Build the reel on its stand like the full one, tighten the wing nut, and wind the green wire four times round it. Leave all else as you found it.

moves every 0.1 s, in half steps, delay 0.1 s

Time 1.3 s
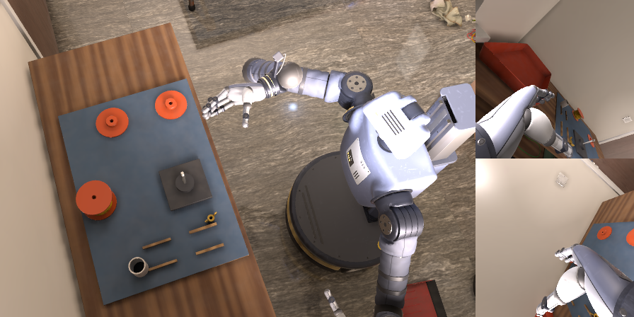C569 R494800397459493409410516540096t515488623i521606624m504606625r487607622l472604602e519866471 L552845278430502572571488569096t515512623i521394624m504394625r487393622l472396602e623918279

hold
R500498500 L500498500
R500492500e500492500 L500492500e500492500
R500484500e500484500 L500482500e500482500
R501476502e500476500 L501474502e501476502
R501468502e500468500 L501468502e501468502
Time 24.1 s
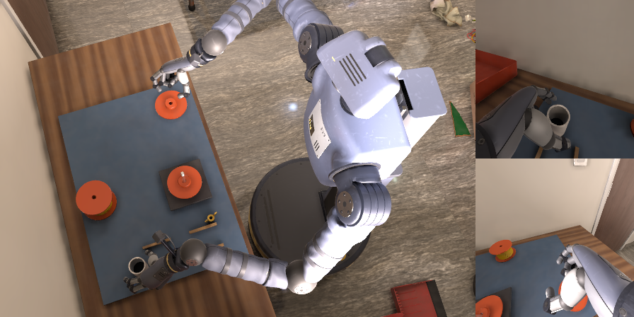C569 R450842436480579442406500533034t516513610i515580610m506544574r490540566l478539560e533814519 L429878311445577534552500585082t515502624i524405625m506405625r490460566l479461560e547859302

R500500500 L498512501
hold
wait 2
Lt500494500i500505500m500505500
hold
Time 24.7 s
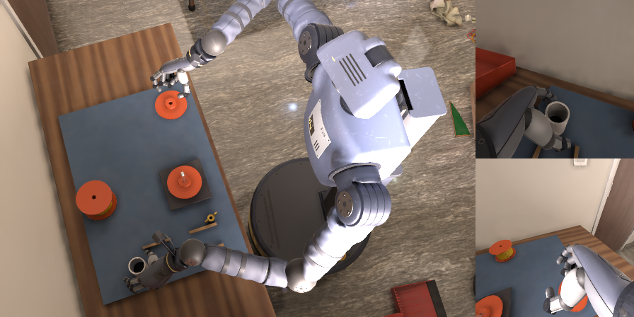C569 R450842436480579442406500533034t516513610i515580610m506544574r490540566l478539560e532814519 L429880311445577534552500585080t515501624i524406625m506406625r490460566l479461560e547859302

Li500505500m500505500
Lt500495500i500505500m500505500
Lt500495500i500505500m500505500
Lt500495500i500505500m500505500
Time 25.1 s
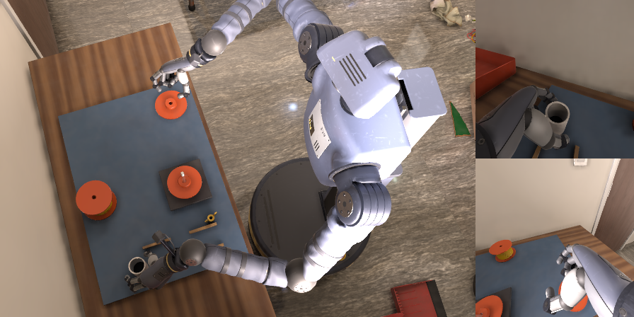C569 R450842436480579442406500533034t516513610i515580610m506544574r490540566l478539560e532814519 L429880311445577534552500585066t515494624i524413625m506413625r490460566l479461560e547859302

Lt500495500i500505500m500505500
Lt500495500i500505500m500505500
Lt500495500i500505500m500505500
Lt500496500i500505500m500505500
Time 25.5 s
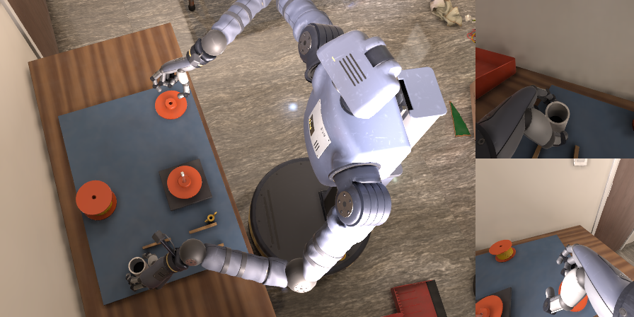C569 R450842436480579442406500533034t516513610i515580610m506544574r490540566l478539560e532814519 L429880311445577534552500585054t515488624i524419625m506419625r490460566l479461560e547859302

Lt500496500i500505500m500505500
Lt500496500i500505500m500505500
Lt500496500i500505500m500505500
Lt500501500i500505500m501500500
Lt500497500i500501500m500501500
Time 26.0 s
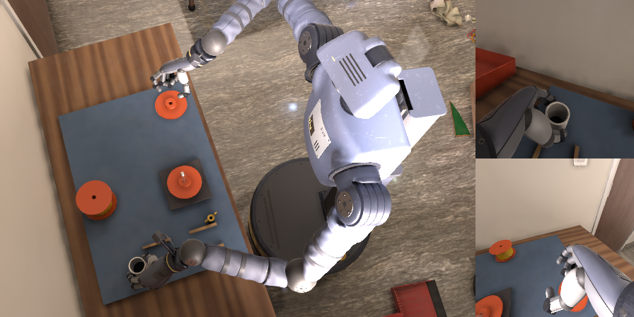C569 R450842436480579442406500533034t516513610i515580610m506544574r490540566l478539560e532814519 L429880311445577533552500585047t515486624i524425626m506424626r490460566l479461560e547859302

Lt500491499i500503499m500504499r500500498l500500498
Lt501484498i499505499m500507498r500500497
Li499506499l501500497
L500494500t501484498i499508499m500508498r500500497
L500486500r500500497l501499497
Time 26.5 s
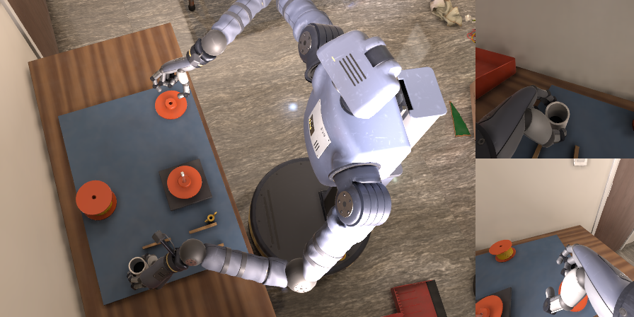C569 R450842436480579442406500533034t516513610i515580610m506544574r490540566l478539560e532814519 L429880311445577533552500585045t516484624i524425625m506424625r490460564l479461557e547859302

L503474505r500500497
L507464514500502500500r500500497l500500498
L514454533500504500500r500500497l500500498
L525446555500508500500e499500498
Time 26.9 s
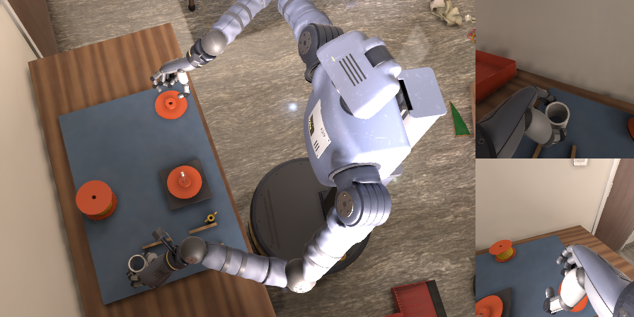C569 R450842436480579442406500533034t516513610i515580610m506544574r490540566l478539560e532814519 L430874314446577534553500585044t516484624i524425625m506424625r490460560l479460554e546859302

L533444571500512500500r500499497l500499498
L535444576500514500500
L535444579502514499500
L535442579502514499500r499499499l500499499
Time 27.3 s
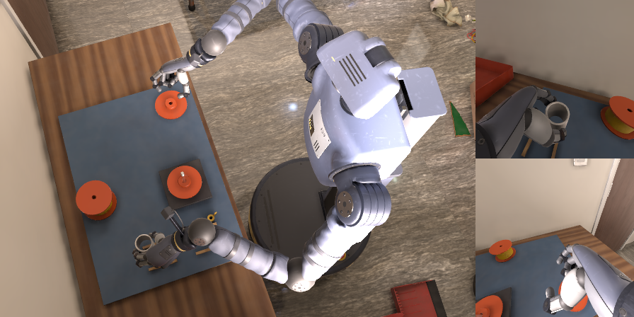C569 R450842436480579442406500533034t516513610i515580610m506544574r490540566l478539560e532814519 L438861329449577539560500580044t516484624i524425625m506424625r491459557l479460552e546860305

L535442579500514500500
L535446581500514500500e477496520
L537454580500516500500r500498499e478496520
L538468582500518500500e485500523
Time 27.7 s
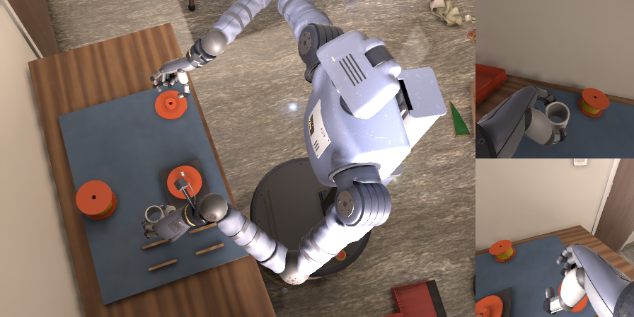C569 R450842436480579442406500533034t516513610i515580610m506544574r490540566l478539560e532814519 L446849347453577544568500573044t516484624i524425625m506424625r490458556l478459551e541859309

L538484586500522500500
L540496590500524500500e495506522
L539504583502520499500e491498504
L534508573502514499500e493496504
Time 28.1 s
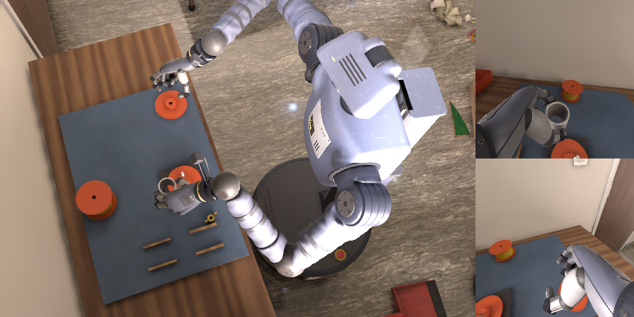C569 R450842436480579442406500533034t516513610i515580610m506544574r490540566l478539560e532814519 L455846367460577551579500561044t516484624i524425625m506424625r490457556l478459551e539860313

L525510555500508500500e495500509
L516508537500504500500e495500507
L510504520e494496496
L504502507e493492490
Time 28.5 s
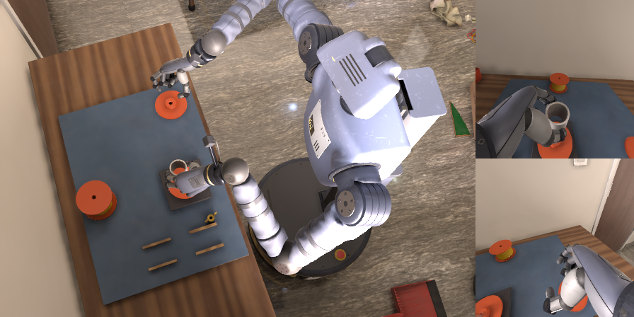C569 R450842436480579442406500533034t516513610i515580610m506544574r490540566l478539560e532814519 L460848378463577553582500557044t516484624i524425625m506424625r490457556l478459551e538860315

Le495494489
hold
L500500500
hold
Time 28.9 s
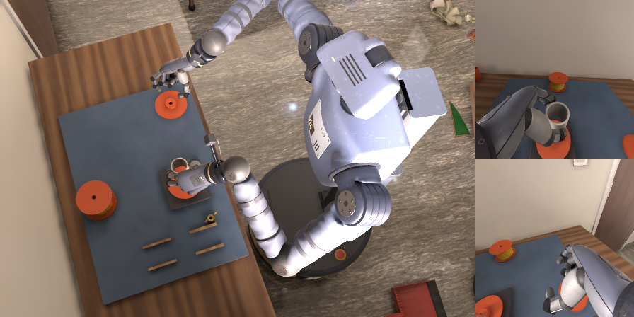C569 R450842436480579442406500533034t516513610i515580610m506544574r490540566l478539560e532814519 L460848378463577553582500557044t516484624i524425625m506424625r490457556l478459551e538859313

hold
L500532500
L500566500499500498500
L503580501e539514485
L502576499
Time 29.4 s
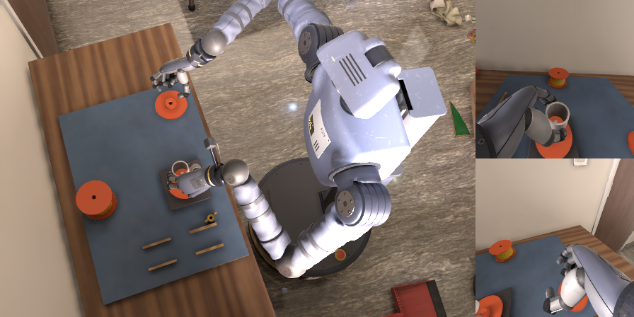C569 R450842436480579442406500533034t516513610i515580610m506544574r490540566l478539560e532814519 L460860378464577552582500557044t516484624i524425625m506424625r490457556l478459551e543861311

L502558499
L502538499
L500526500
L500520500
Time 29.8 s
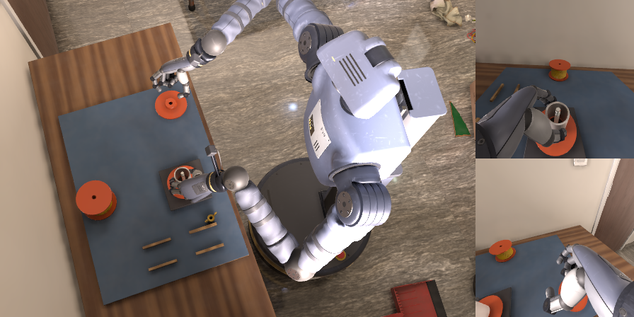C569 R450842436480579442406500533034t516513610i515580610m506544574r490540566l478539560e532814519 L460870378464577552582500557044t516484625i524425625m506424625r490457556l478459551e549863311

L500512500499500498500
hold
hold
R499512507502506499500t500502500i500499500 Lt500492499i500504499m500504499
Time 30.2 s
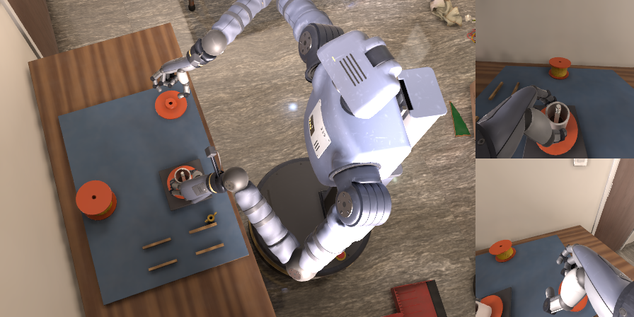C569 R450842436480579442406500533034t516513610i515580610m506544574r490540566l478539560e532814519 L461871378464578552582499557044t516484625i524426625m506424625r490457556l478459551e549863311

R498528514504514498500t499505500i500496499m500500499r500500498l501501498 Lt500499500i500500501m500501500
R499542521505522497500t500501500i500499500m500500501r500499500l501500500 Lt500501500i500498500m500498500
R497554526508528494500t500503500i500497499m500500499r500500499l500500499 L501498497t500502500i500497500m500497500
R496558529508530494500t501505499i501495499m500500497r500500497l500500497 L504486494t500503500i500496500m500496500
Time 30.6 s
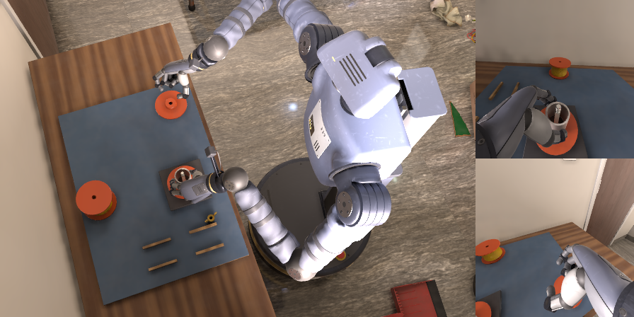C569 R449851440474582449412501547030t515516610i516578610m506544574r490540565l479539559e533819518 L461871378465578552582499557048t516486625i524424626m506422625r490457556l478459551e549863310

R496560529509530496500t500506499i501494498r500500497l501500497 L507472488t500507500i500491500m500492500r500501502l500501502
R498560528511530495500m500500497r500500497l501501497e497536481 L513454480t500514500i500484500m500485500r500503503l500501504e492490479
R498558528510530493500t500495498i499505499m500500503r500500502l500500502 L517442471i500486500r500501505l500501503e489488474
R496558529508530494500t500494499r500501503l500500502 L516442461t499508500r500501503l501501505e494488470
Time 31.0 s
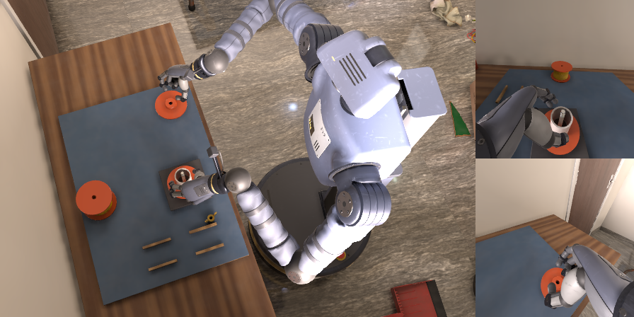C569 R448864447467586461425501566023t516521609i516573608m506544571r490540562l479539556e533827514 L463862374464577552582500557074t516498625i524409626m506409626r490459559l478460554e547861307

R496558529509528496500l500499502 L516450452m500497500r500499505l501501504e500486464
R497546521507524496500r500500502l500500502 L514460437r500501505l501501504e507482452
R500532513505518497500i500501500 L509466424500498500500l500500502e518478442
R499516507 L508472413r500501503l500500501e526474436
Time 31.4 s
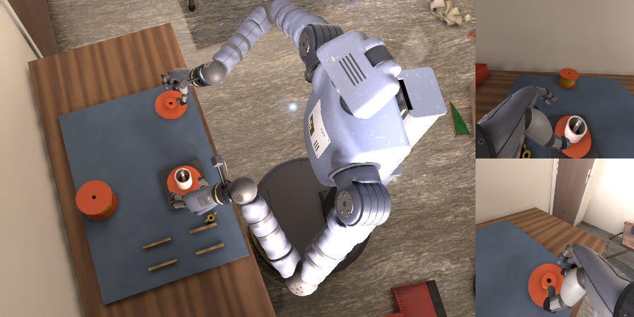C569 R448874453464589472438500578031t516515608i516578608m506544574r490540566l479539559e533834509 L466852360464578552582499558080t515501625i524406626m506406625r490459565l479461559e549857297

R499504503502502499500 L508478407l500500501e535470431
L507480405497498499500e541466429
L508480407e542458432
L508480407
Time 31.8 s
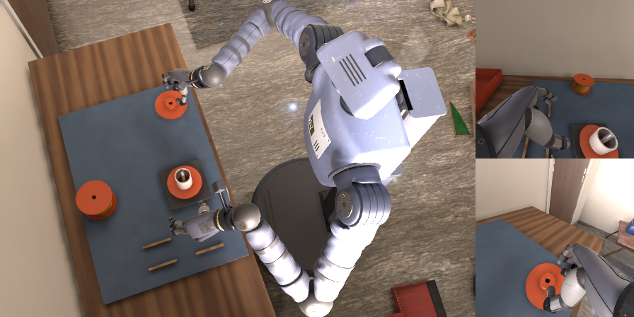C569 R448875453464589473439499579031t516515608i516579608m506544574r490540566l479539560e532835509 L467848339464578551581500558080t515501625i524406626m506406625r490460566l478461560e558850281

L507480405500498500500
R502500499 L507480405
L508480409497498499500
L506484426
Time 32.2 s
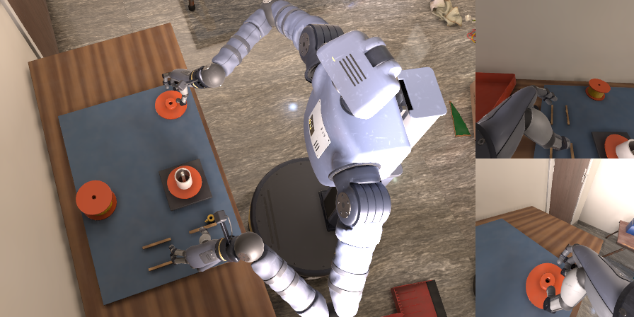C569 R448875453464589473439499579031t516515608i516579608m506544574r490540566l479539560e532835509 L469843318463579550580500559080t515501625i524406626m506406625r490460566l478461560e569839269

L504488449500498500500
L502494472
hold
hold
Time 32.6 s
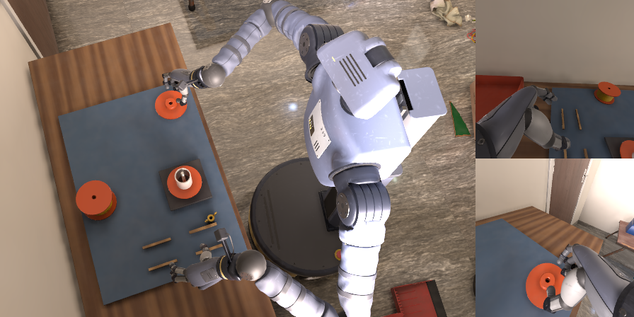C569 R448875453464589473439499579031t516515608i516579608m506544574r490540566l479539560e532835509 L469842311463579549580500560080t515501625i524406626m506406625r490460566l478461560e573834265

hold
Lt500501500i500497499
Lt500509498i499488496m500493498r500501504l501500501
Lt500522493i498480492m499485495r498491529l501500515
Lt500530486i497472486m498475490r496457547l497480540
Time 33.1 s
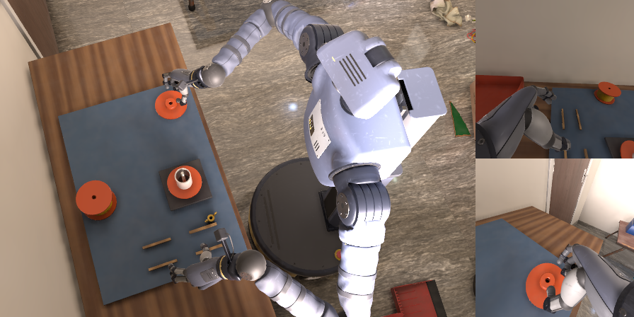C569 R448875453464589473439499579031t516515608i516579608m506544574r490540566l479539560e532835509 L469842311463579549580500560096t515510623i523396622m506400624r490461574l479462563e573835265

Lt501526484m498475488r494419536l492438539
Lt499515489i499483489m498478488r496424513l489417510
Lt500505494i500492494m499487492r502449492l492437489
Lt500502497m500494495r503480491l499472483
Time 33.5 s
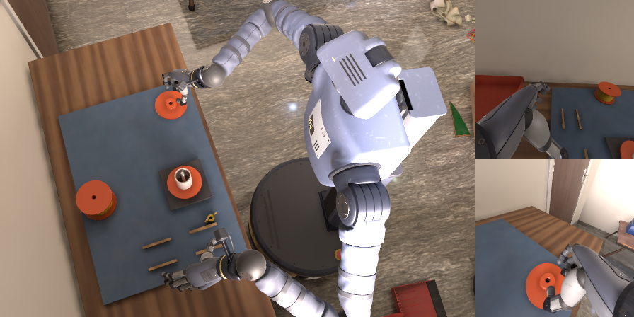C569 R448875453464589473439499579031t516515608i516579608m506544574r490540566l479539560e532835509 L469842311463579549580500560096t515535608i521371608m504372610r485378610l469385594e573835265

Lm500498498r502491495l501491491
R497514499 Ll501494494
R491536495
R488552490
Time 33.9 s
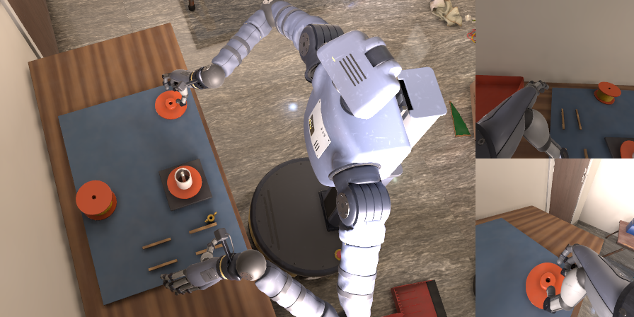C569 R447879453464589473439499579031t516515608i516579608m506544574r490540566l479539560e533836507 L470842311463579549580500560096t515536606i521370607m504370608r487370605l470376585e573835265

R488554490
R492546493
R496532497
R498518501
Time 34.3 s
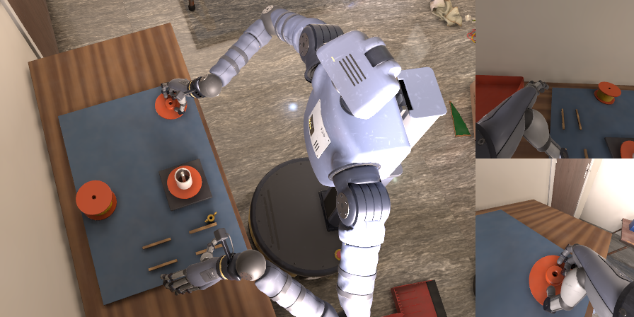C569 R445889451464589473439499579031t516515608i516579608m506544574r490540566l479539560e533841504 L469842311463579549580500560096t515536606i521370607m504370608r487370605l470376585e573835265

hold
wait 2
Rt500504499i501495499 Lt500496505i500506505m500505505r500505504l501504505
Ri501495500
Lt500496504m500505504r500505504
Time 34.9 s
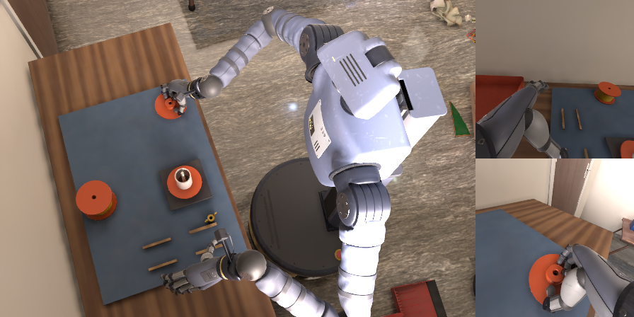C569 R445889451464589473439499579028t517517607i516577608m506544574r490540566l479539560e533842503 L470842311463579549580500560096t515534609i521373610m504372610r487372607l470378588e573835265

R502504499t500505500i500495500 Lt500496503i500503503m500504503r500503503
Ri499500500 Lt500499500i500501501m500501501
Lt500496502i500504502m500502501
Rt500501500i501496499r500500499 Lt500499500i500501500
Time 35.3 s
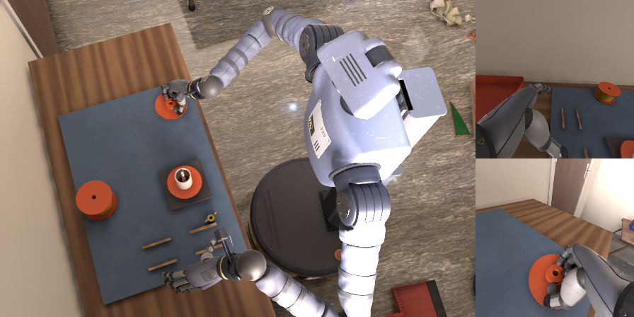C569 R445889451464589473439499579023t517521607i516574608m506544573r490540566l479539560e533842503 L470842311463579549580500560096t515531612i521377613m504376614r487376610l471380590e573835265

R500504500t499504499i501492498m500500498r500500497l500500497 Lt500497502i500503502m500502501
Rt500507497i502489496m500500497l501500497 Lt500501500i500499500m500500501
Rt500508498m500500497r500500497 Lt500501500i499500500
R500498500t500510498i502490497m500500497r500500497l501501497 L497500504503500501500t500501500i500498499
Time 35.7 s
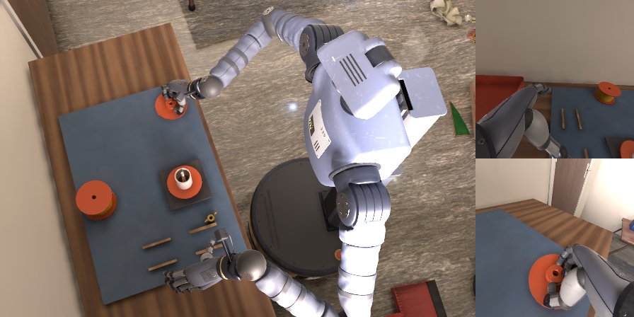C569 R445889451464589473439499579023t517521606i517572607m506544571r490540563l479539557e533842503 L470842311463579549580500560096t515528613i521379614m504377615r487376611l471380590e573835265

R500488500m500500497r500500497 L492498511511500499500
R499474498498500501500m500500497r500500497 L487496520521502501500
R500460491496498500500t500507498i500493498m500500497r500500497l500500498e492484511 L483496529528502502500e490516512
R501448479487496502500t500504499i500496499m500500497l500500498e490482512 L481496534532502502500
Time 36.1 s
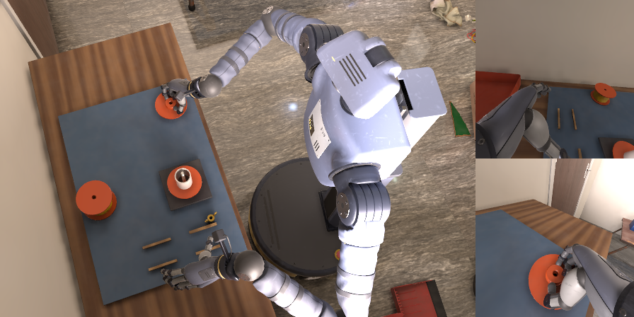C569 R445886451464589471439500579022t516521607i517572608m506544568r490540560l479540554e532840505 L467841315463573558580494559096t515529614i521378614m504377615r487376611l471380590e571837267

R500438464477494503500t500505498i500495498m500500497r500501497l500500498e494484510 L479494535532502502500
R500432451470492502500t500506498i501493498m500500497l500501498e495488507 L479494535534502501500
R500428446466492503500t500507498m500501498e494490505 L480494537535502503500
R499430445464490504500t501508497i502491497r499501499e495494503 L480494537535502503500
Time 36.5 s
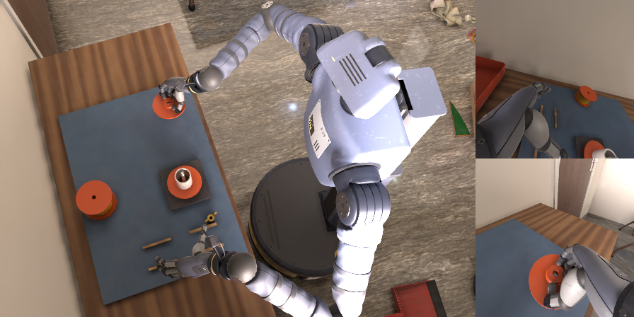C569 R445871441464581454435513575022t516521607i517572608m506544564r491541557l479541552e531837506 L463839324464555575581480554096t515529614i521378614m504377615r487376611l471380590e568843273

R498432443464490504500t501509497i502490497m500501499l500501499e493498499 L480496537534502501500
R498440443464490504500t501510497r499502499 L479496535532502502500
R499450445464490504500 L479496535532502502500
R500460442464490504500 L480496537533502504500
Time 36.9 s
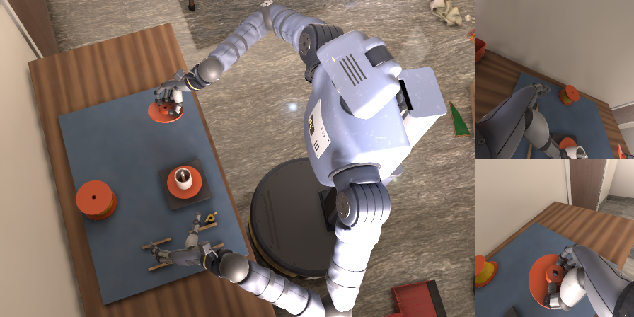C569 R445857428466564431429530564023t517521606i517572608m506545563r490542556l478542551e529838505 L458837332465534587583468546096t515529614i521378614m504377615r487376611l471380590e565850279

R500470442464490504500 L480496537535502503500
R498476443464490504500 L480496537534502501500
R498480443464492504500 L478496537532502502500
R500480442463490503500e502524477 L479496539532502502500
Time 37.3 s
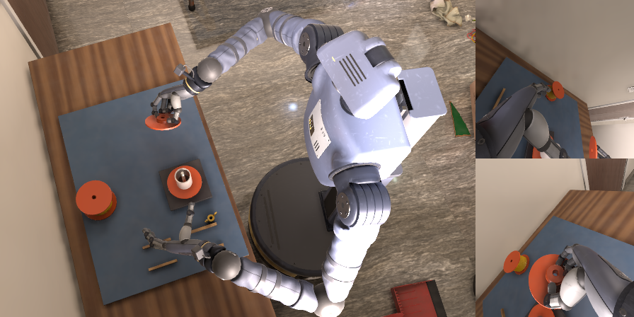C569 R444849414470542414423543548023t517521606i517572608m506545563r490543556l478542551e530844500 L454835341466509594584458535096t515529614i521378614m504377615r487376611l471380590e562856288

R500480442464490504500e501524475 L479496539534502501500
R500480442464492504500e503528470 L479496539534502501500
R499482440464490504500 L481496538534502501500
R499482440464490504500 L483496533530502503500
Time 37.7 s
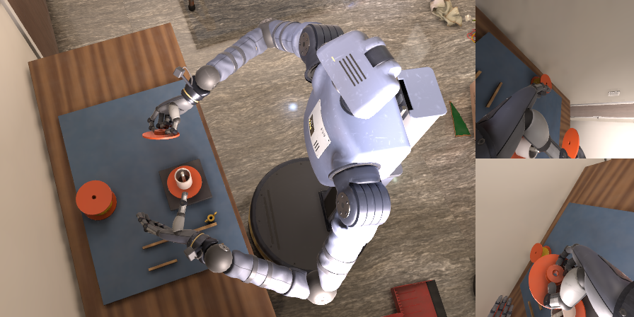C569 R445844400476516404419551529023t517521606i517572608m506545563r490543556l478542551e530850493 L449833349468485593585452521096t515529614i521378614m504377615r487376611l471380590e559861298

R499480440464492504500 L486498525523500502500
R498480438464492504500 L492498515513500500500
R498482438464490504500
R498482438464490504500 L500500500
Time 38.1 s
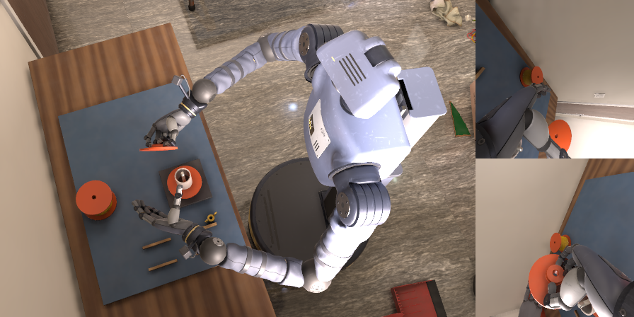C569 R444839386483488402416554508023t517521606i517572608m506545563r490543556l478542551e529856483 L447832354469471590585450513096t515529614i521378614m504377615r487376611l471380590e558863303

R498480438464490504500 L500500500500500500500
R500482446470492502500
R500486460477494503500
R500492473486496503500t501508498i501491497
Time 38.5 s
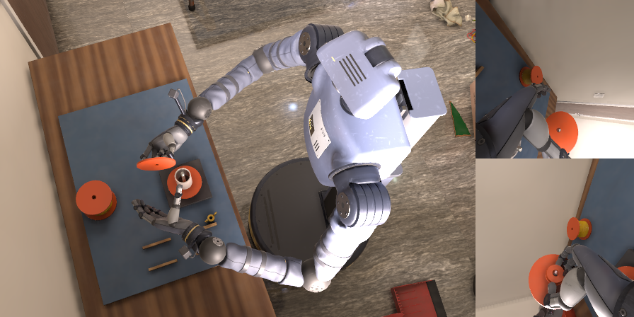C569 R444834374490464407415551489023t517521606i517572608m506545563r490543556l478542551e525857476 L446832354469470590585450513096t515529614i521378614m504377615r487376611l471380590e558863303

Rt501509498
Rt501510497i501490496
R501500502500500500500
hold
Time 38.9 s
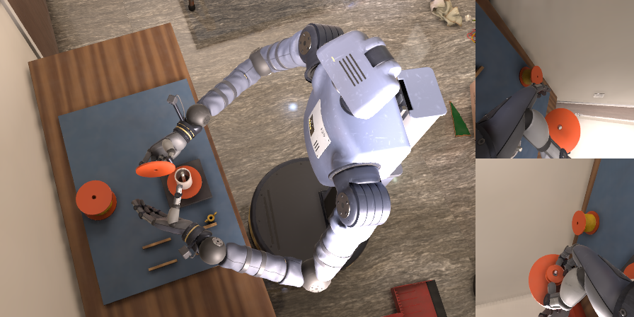C569 R444833372491460409414550486023t517521607i517572608m506545563r490543556l478542551e524857475 L447832354469470590585450513096t515529614i521378614m504377615r487376611l471380590e558863303

hold
L495500531
L491500563
L488500571
